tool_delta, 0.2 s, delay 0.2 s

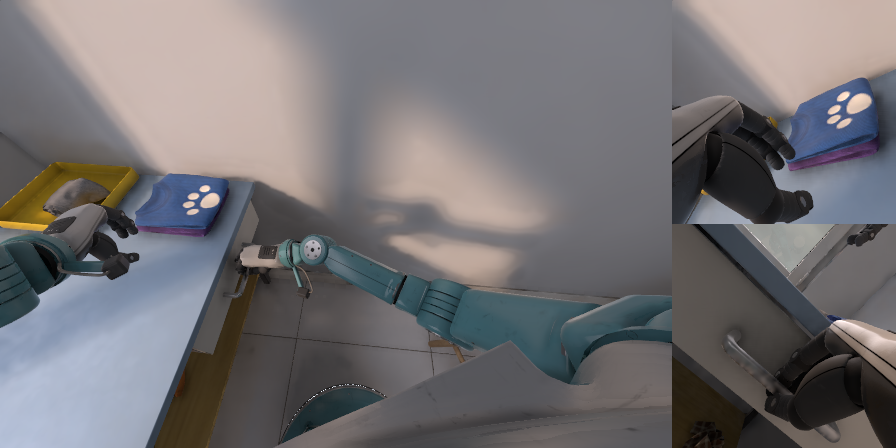R -229 581 266, -53 85 4, -85 -53 7, 0, tips 15 42 123, 21 53 124, 4 49 124. L -362 367 221, -6 97 25, 41 26 -87, 34, tips 15 -22 124, 21 -72 125, 4 -71 125. Base. Head -20 54. Camera 1206, 0 81 58, 100 0 0

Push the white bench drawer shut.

R500504500500500500500t501512496i499494498m500498499 L500500500500500500501t500501500i500500500m500500500 B500500500
